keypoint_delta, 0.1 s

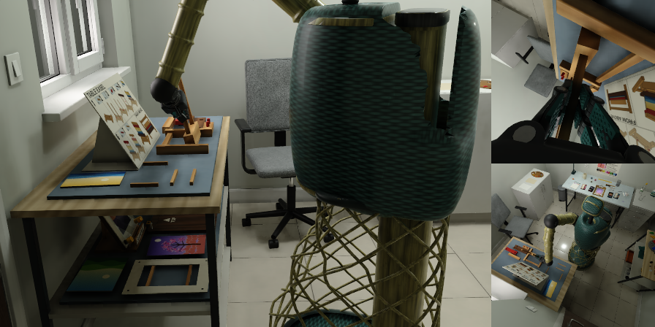R -239 408 1765, 11 52 85, -98 20 1, 15. Base. Camera 1347, -1 33 95, 100 2 0

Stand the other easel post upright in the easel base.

R499498501487504499516498499 B500500500
